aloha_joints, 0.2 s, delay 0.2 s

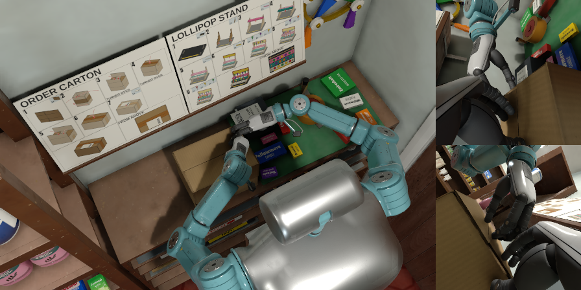R joints 43 36 -49 87 118 -44 -87, 500 -59 191, 32 58 -75, -4 80 60, 32, tips 15 24 124, 21 72 126, 4 71 125. L joints 38 12 -53 119 7 -89 -2, 447 10 208, 44 24 -87, -58 81 -7, 37, tips 12 -21 124, 20 -73 125, 4 -73 125. Torso joints 419. Base. Camera -154 285 1648, 40 -16 -90, -46 -89 -5
[0.662, 0.204, -0.927, 2.083, 0.125, -1.550, -0.029, 0.38, 0.012, -0.021, 0.124, 0.020, -0.073, 0.125, 0.004, -0.073, 0.125, 0.746, 0.632, -0.855, 1.523, 2.058, -0.760, -1.522, 0.34, 0.015, 0.024, 0.124, 0.021, 0.072, 0.126, 0.004, 0.071, 0.125, 0.419, 0.000, 0.000, 0.000]

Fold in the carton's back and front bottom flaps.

[0.649, 0.213, -0.929, 2.071, 0.128, -1.524, -0.030, 0.38, 0.018, -0.021, 0.124, 0.021, -0.073, 0.125, 0.004, -0.073, 0.125, 0.757, 0.722, -0.835, 1.547, 2.132, -0.808, -1.543, 0.42, 0.015, 0.018, 0.124, 0.022, 0.071, 0.124, 0.004, 0.077, 0.125, 0.419, 0.000, 0.000, 0.000]
